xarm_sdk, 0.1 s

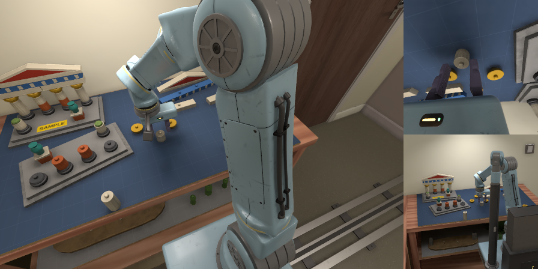R 448 135 51, 0 0 -100, 0 100 0, 39. Base. Camera 12 155 505, 61 -25 -75, -39 -92 0
arm.set_servo_cartesian([447.6, 135.3, 50.6, 179.8, -0.2, 179.8])
arm.set_gripper_position(464)
base.move(0.0, 0.0, 0.0)

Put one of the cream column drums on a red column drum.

arm.set_servo_cartesian([447.4, 134.8, 33.3, 179.9, -0.1, 179.8])
